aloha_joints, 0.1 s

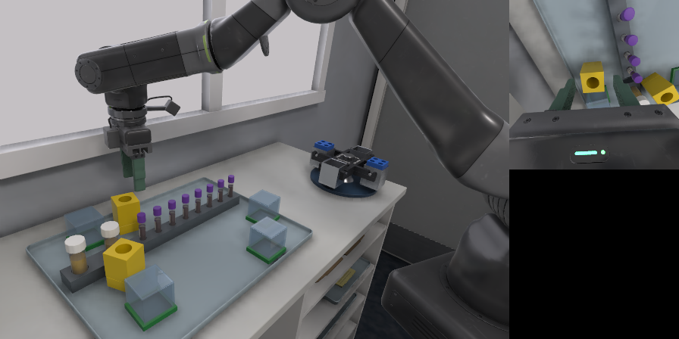R joints -54 61 45 0 74 -48, 518 514 943, 0 0 -100, -98 -21 0, 60. Torso joints 484. Base. Camera -130 561 1264, 81 -41 -42, -41 -91 8
[-0.938, 1.066, 0.787, 0.000, 1.291, -0.844, 0.55, 0.484, 0.000, 0.000, 0.000]

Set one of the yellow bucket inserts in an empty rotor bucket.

[-0.953, 1.107, 0.716, 0.002, 1.317, -0.828, 0.55, 0.484, 0.000, 0.000, 0.000]
